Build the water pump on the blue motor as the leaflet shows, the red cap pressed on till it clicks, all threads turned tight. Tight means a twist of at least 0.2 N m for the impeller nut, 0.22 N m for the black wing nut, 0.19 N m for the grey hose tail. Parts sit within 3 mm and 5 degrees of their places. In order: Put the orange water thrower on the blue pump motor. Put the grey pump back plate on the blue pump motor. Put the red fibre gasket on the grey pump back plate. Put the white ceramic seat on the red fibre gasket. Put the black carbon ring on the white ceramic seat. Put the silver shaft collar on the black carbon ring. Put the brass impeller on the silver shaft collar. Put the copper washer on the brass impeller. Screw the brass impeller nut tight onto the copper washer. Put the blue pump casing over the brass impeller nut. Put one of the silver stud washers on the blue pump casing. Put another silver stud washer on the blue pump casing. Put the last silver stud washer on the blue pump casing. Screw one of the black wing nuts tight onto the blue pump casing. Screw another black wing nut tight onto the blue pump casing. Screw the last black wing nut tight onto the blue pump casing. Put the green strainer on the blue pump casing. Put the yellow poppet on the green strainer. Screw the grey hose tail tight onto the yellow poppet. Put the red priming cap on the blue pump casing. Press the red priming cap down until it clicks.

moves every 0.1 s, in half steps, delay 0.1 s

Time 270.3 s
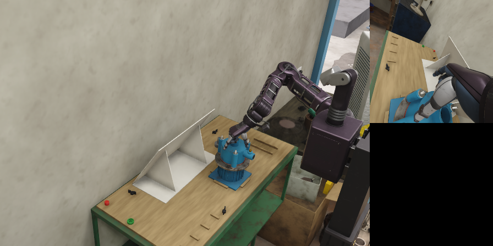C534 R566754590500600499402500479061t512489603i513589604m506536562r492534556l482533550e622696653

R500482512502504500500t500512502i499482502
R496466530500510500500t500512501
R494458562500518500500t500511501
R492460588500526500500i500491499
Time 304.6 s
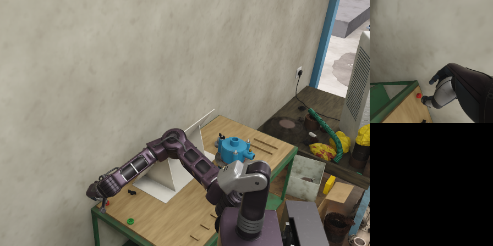C534 R432776528518590539409501542019t512517604i513561606m506537562r492534555l482533550e502709528

R534538592502540500500
R545536588502540502500
R553536585502538500500e518522514
R560536580500538500500e518520514
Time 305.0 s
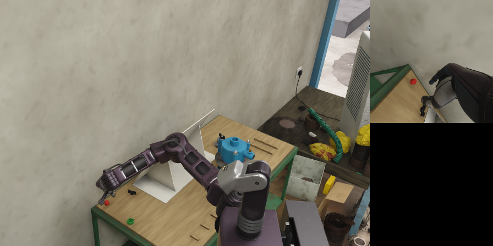C534 R438784547529590532424500566019t512517604i513561606m506537562r492534555l482533550e504714530

R561536577500538500500e520526514
R556532568500534500500e520528514
R549528556502528500500
R537520542502522500500
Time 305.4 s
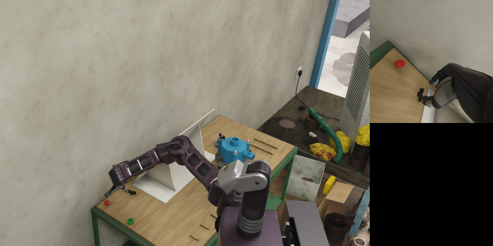C534 R450792563536590524444501583019t512517604i513561606m506537562r492534555l482533550e508719533

R527514529502516500500
R515506515500508500500
hold
R502498498
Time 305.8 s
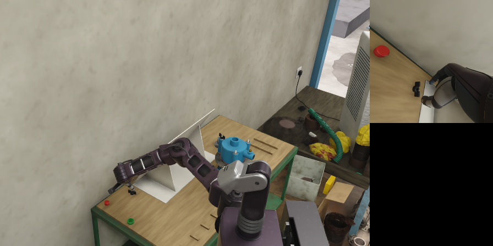C534 R456795570538590520454500589019t512517604i513561606m506537562r492534555l482533550e509722533

hold
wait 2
R501520504
R502542509
R503550507e487538492
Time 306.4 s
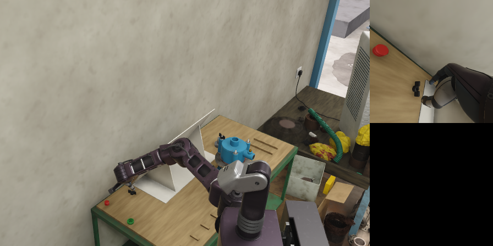C534 R456796570539590520454500589019t512517604i513561606m506537562r492534555l482533550e509722533

R500540500
R502524498
R500510498t500505500i500494500
hold
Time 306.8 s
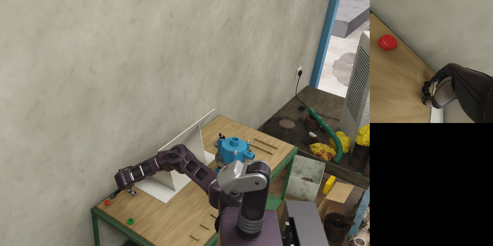C534 R456805571539590520454500589019t512517604i513561606m506537562r492534555l482533550e507728531

R500500498t500505500i500494500
Rt500504500i500494500
Rt500504500i500494500
Rt500504500i501494500
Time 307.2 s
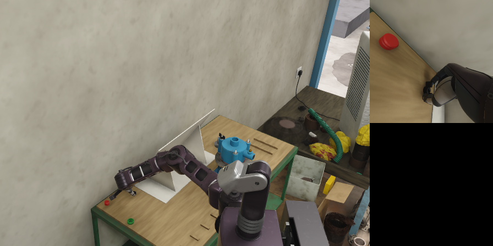C534 R456806572539590520454500589009t512523604i513554606m506537562r492534555l482533550e507728531

Rt500504500i501493500
Rt501503499i501495498
Rt501507498i501491497m500500498r500500499l500501499
Rt502512496i502489495m500500497r500500497l500500498
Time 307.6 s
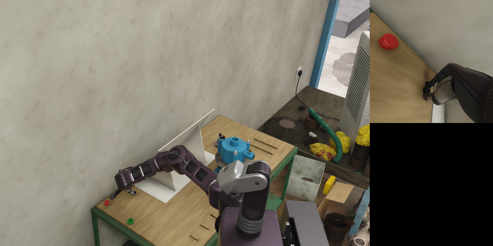C534 R456806572539590520454500589006t512524605i513549606m506537563r492534555l482533550e507728531

Rt501513496l501500498
Rt501513496i502488496m500500497l501500498
Rr500500498l501500498
Rm500500497r500500498l500500498
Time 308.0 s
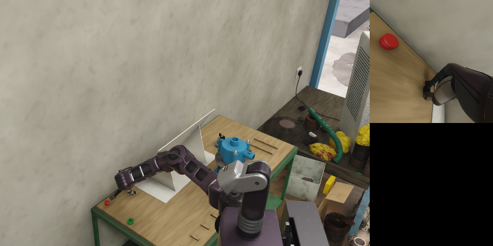C534 R456806572539590520454500589004t513526604i513549605m506537559r492534553l483533548e507728531

Rr500500498l500500498
hold
Rm500500498r500500498l500500498
hold
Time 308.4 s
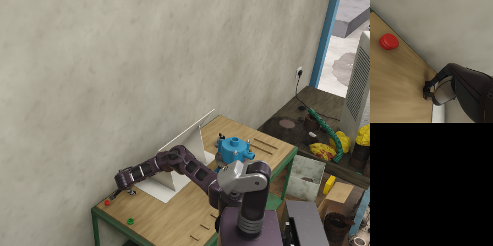C534 R456806572539590520454500589004t512526604i513548606m506537556r492533550l482533545e507728531

hold
R503474496m500500498r500501499l500501499
R503448493500498500500
R511432474500486500500
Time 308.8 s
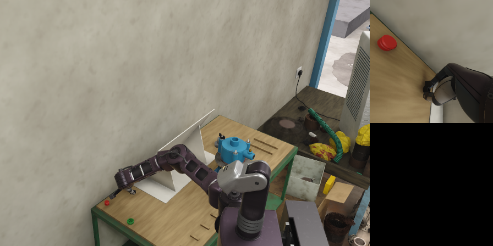C534 R456803571538590520454500589004t512526604i513548606m506537554r492534549l482534544e507728532

R519438455500474500500t502512497m500501499r499501499l500501499
R526460438500466500500
R529486432500462500500
R527504430500460500500
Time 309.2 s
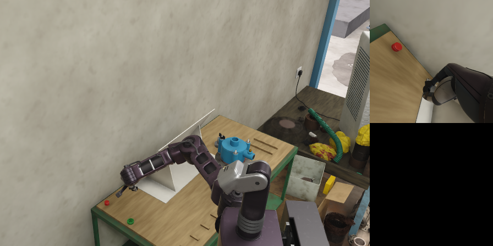C534 R459793562534590527438500579004t513526604i513548606m506538553r491535548l482535543e518721537

R527510430500458500500r500501499
R528512428500458500500
R527512430498460500500
R527512430498460500500
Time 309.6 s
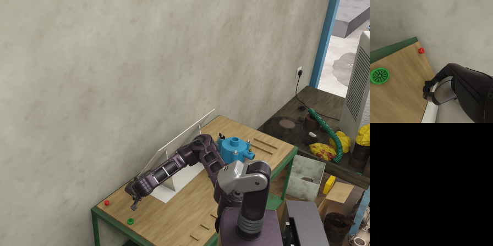C534 R464795549525590536418499558004t513526604i513548606m506538553r491536547l482535543e528722541

R527512430498458500500
R527510430500458500500
R527510432500460500500
R526510436500464498500
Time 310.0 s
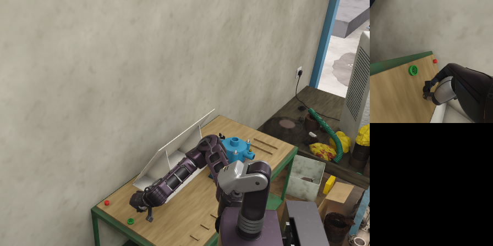C534 R469797535513590541405499532004t513526604i513548606m506538553r491536547l482535543e535723542

R523510443500466500500
R519508455500472500500
R515506464498480500500
R508504479498488500500
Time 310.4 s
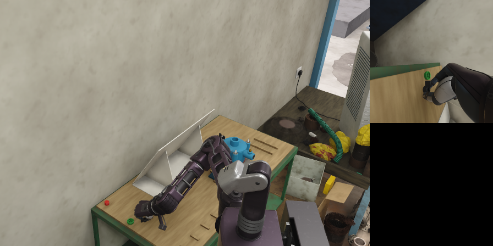C534 R473799525504590544401499511004t513526604i513548606m506538553r491536547l482535543e539724543

hold
hold
hold
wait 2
R498500498
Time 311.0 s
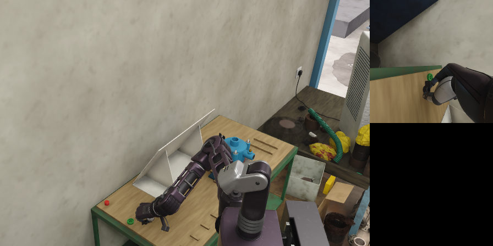C534 R474799524503590543400500507004t513526604i513548606m506538553r491536547l482535543e539725543

hold
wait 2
B500499495
B499498481
B498497462
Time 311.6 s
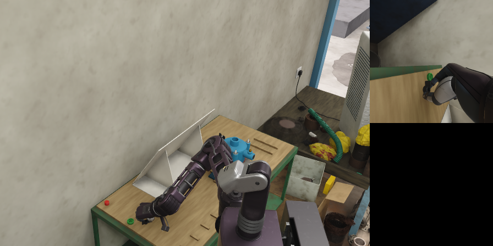C534 R475799524503590543400500508004t513526604i513548606m506538553r491536547l482535543e540725543

B497497448
B497496442
B497496444
B498497457
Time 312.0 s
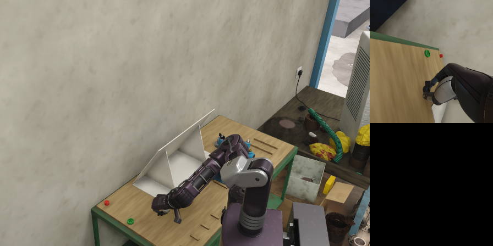C534 R492799538509590542403500523004t513526604i513548606m506538553r491536547l482535543e557725546

B499498476
B500499486
B500499480
B499498462
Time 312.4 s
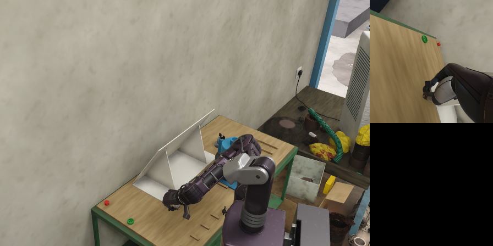C534 R501799543512590541405500530004t513526604i513548606m506538553r491536547l482535543e568725547

B498496447
B498495440
B498496443
B498497455
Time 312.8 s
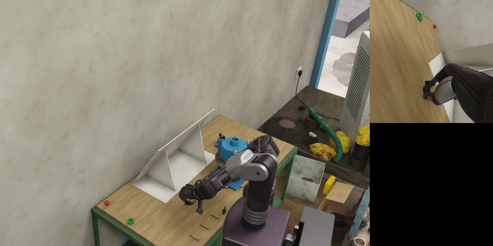C534 R520799553518590539410500544004t513526604i513548606m506538553r491536547l482535543e585725546

B499498473
B500499486
B500499482
B499497465
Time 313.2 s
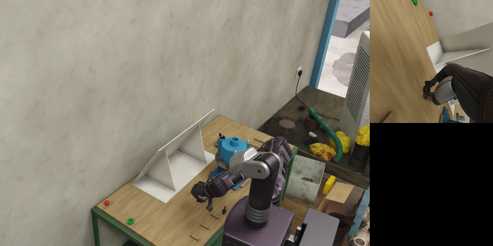C534 R530799556521590537414500550004t513526604i513548606m506538553r491536547l482535543e597725545

B499495448
B499495441
B499496443
B499497455
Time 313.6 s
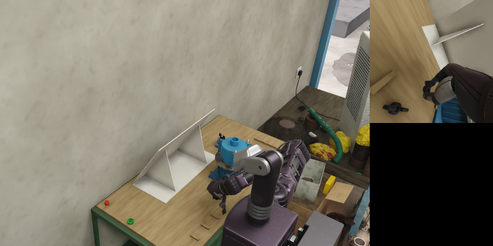C534 R551799562527590534422500562004t513526604i513548606m506538553r491536547l482535543e612725541

B499498473
B500499486
B500498482
B500497465
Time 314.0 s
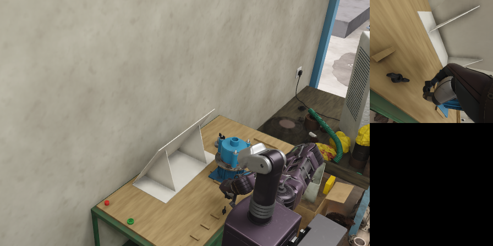C534 R561799563529590532427500568004t513526604i513548606m506538553r491536547l482535543e623725537

B500495448
B500495441
B500495444
B500496457
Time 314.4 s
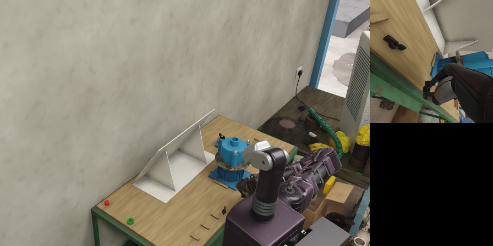C534 R582799564533590527437500578004t513526604i513548606m506538553r491536547l482535543e638725530

B500498475
hold
hold
hold
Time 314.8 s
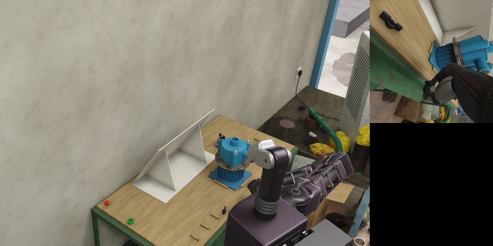C534 R591799563535590525442500582004t513526604i513548606m506538553r491536547l482535543e647725525

hold
hold
R493482505500492500500
R485462514500484500500
